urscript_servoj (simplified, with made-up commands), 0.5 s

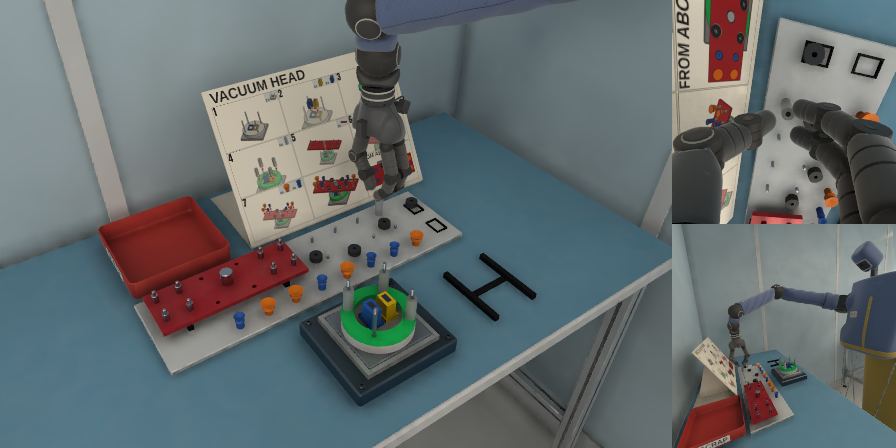R joints 108 24 -128 74 -68 25 -57, 925 -251 79, -6 -1 -100, -96 -26 6, 15, tips 0 -20 177, 15 18 178, -15 18 178. Torso joints 661. Base. Camera 101 261 755, 70 -35 -63, -45 -89 0
servoj([1.8810, 0.4227, -2.2341, 1.2858, -1.1806, 0.4450, -0.9926])
rq_move(230)
set_thumb([0.000, -0.020, 0.177])
set_index([0.015, 0.018, 0.178])
set_middle([-0.015, 0.018, 0.178])
set_torso([0.661])
set_base([0.000, 0.000, 0.0000])

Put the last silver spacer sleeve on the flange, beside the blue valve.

servoj([1.8512, 0.4226, -2.2322, 1.2791, -1.1634, 0.4242, -0.9895])
rq_move(246)
set_thumb([0.000, -0.015, 0.176])
set_index([0.015, 0.014, 0.178])
set_middle([-0.015, 0.014, 0.178])
